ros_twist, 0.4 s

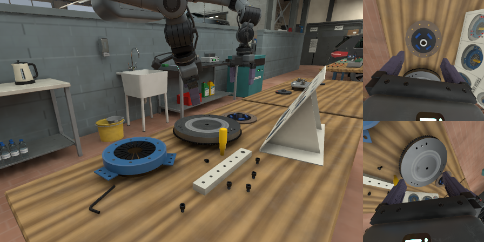R 486 -81 1070, -21 43 -88, -81 43 41, 94. L 417 326 1053, 0 0 -100, 100 -1 0, 94. Base. Camera 999 -581 1218, -71 62 -33, 67 75 -2

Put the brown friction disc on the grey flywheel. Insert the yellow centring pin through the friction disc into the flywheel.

right_twist: {linear: {x: 0.114, y: 0.069, z: 0.036}, angular: {x: -0.36, y: -0.38, z: 0.64}}
right_gripper: {position: 0.094}
left_twist: {linear: {x: 0.000, y: 0.000, z: 0.000}, angular: {x: 0.00, y: 0.00, z: 0.00}}
left_gripper: {position: 0.094}
cmd_vel: {linear: {x: 0.000, y: 0.000}, angular: {z: 0.000}}
